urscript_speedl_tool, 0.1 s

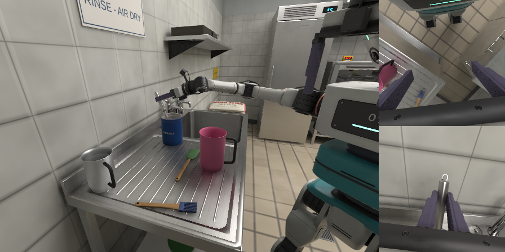R -170 203 926, -87 34 34, 36 0 93, 20. L 340 76 381, 0 100 0, 45 0 -90, 128. Camera 459, 0 37 93, 100 1 0

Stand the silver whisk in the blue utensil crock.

speedl(in_tool([-0.074, 0.001, 0.030, 0.00, 0.00, 0.00]), a=5) # right
rq_move(255) # right
speedl(in_tool([0.000, 0.000, 0.000, 0.00, 0.00, 0.00]), a=5) # left
rq_move(0) # left
